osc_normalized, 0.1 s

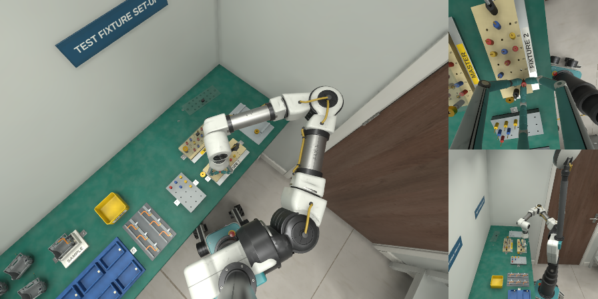R 376 -108 51, 0 0 -100, -95 32 0, 7, tips 0 -9 198, 10 5 198, -8 5 198. Base. Camera 152 -31 938, 33 -15 -93, -42 -91 0

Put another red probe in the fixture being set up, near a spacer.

[0.000, 0.000, 0.000, 0.010, 0.005, 0.000, 1.00, 0.000, 0.000, 0.000, 0.000, 0.000, 0.000, 0.000, 0.000, 0.000, 0.000, 0.000, 0.000]
